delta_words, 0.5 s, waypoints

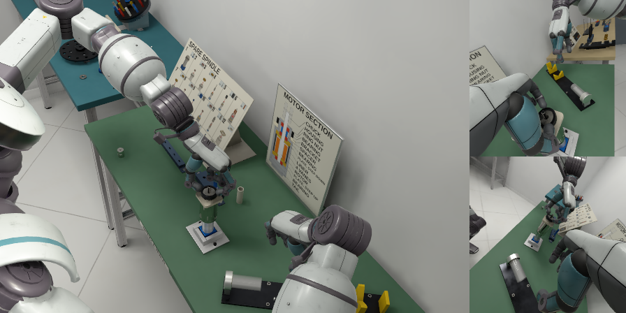R 177 925 611, -1 100 0, -50 -1 86, 41, tips 22 15 146, 22 100 148, 9 54 93. L -8 943 810, -2 97 -25, -97 4 23, 23, tips 25 -28 134, 25 -87 136, 9 -55 82. Base. Camera 1143, 5 70 71, 100 -7 0

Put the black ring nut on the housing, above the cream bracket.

R up 1t500500500i500500500m500500500 L down 2 tipleft 1 close 15t500496498i501504499m500500500 B500500500
